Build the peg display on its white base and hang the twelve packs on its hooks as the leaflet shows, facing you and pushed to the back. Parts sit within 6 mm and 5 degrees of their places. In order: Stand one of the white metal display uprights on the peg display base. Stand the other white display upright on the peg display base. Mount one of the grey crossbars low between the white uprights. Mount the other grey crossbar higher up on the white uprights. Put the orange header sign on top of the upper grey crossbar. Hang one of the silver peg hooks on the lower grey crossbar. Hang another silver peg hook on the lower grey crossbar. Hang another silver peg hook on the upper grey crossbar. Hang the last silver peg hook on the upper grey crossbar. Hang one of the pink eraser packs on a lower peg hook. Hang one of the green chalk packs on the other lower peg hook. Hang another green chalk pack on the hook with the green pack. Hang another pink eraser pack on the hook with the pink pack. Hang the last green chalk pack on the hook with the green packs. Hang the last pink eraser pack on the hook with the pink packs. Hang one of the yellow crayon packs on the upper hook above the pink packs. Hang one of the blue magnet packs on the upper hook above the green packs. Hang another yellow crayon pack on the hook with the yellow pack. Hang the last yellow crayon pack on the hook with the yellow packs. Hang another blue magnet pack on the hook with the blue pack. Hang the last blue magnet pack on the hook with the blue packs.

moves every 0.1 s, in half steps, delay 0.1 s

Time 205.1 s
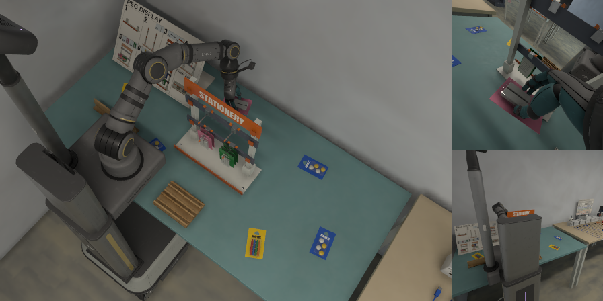C564 R524872480536593499464513408035t513515604i520562605m505563605e450802468

R540342444513520482500
R537342439513518482500
R532344432515518483500
R528346425516518485500
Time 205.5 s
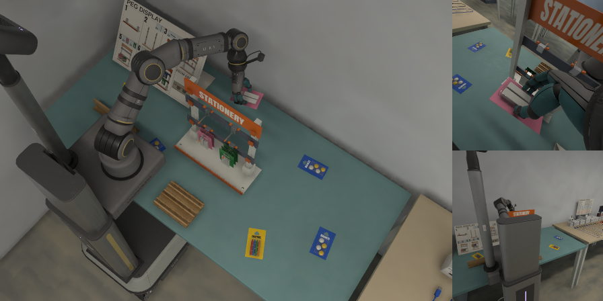C564 R531847472545589501456523413035t513515604i520562605m505563605e450793461

R524350418517518486500
R517354408519516488500
R511360398521514489500
R500370386523514492500
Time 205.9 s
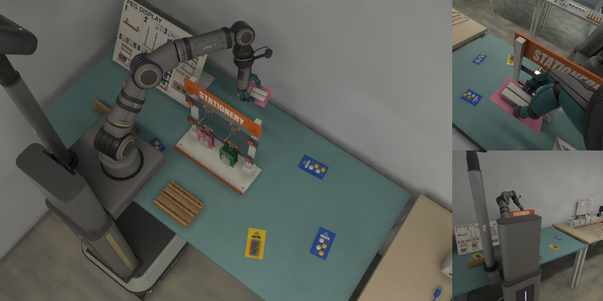C564 R535823460552585504450535420035t513515604i520562605m505563605e450786452

R488384374525512494500
R472408364527512497500
R455436353526510500500
R437472350527508504500
